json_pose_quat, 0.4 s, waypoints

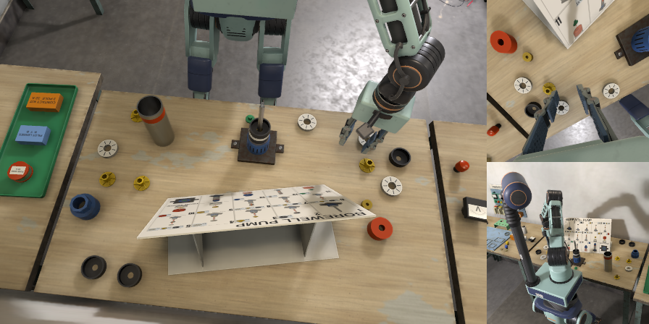R 417 338 97, -1 -1 -100, -31 -95 1, 45. Base. Camera 799 93 784, -40 -3 -92, -10 99 1
{"arm": {"position": [0.417, 0.338, 0.097], "rotation": [0.005, 0.988, -0.157, -0.003], "gripper": 0.045}, "base": [0.000, 0.000, 0.000]}

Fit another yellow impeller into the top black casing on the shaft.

{"arm": {"position": [0.437, 0.394, 0.078], "rotation": [0.002, 0.988, -0.153, 0.000]}}
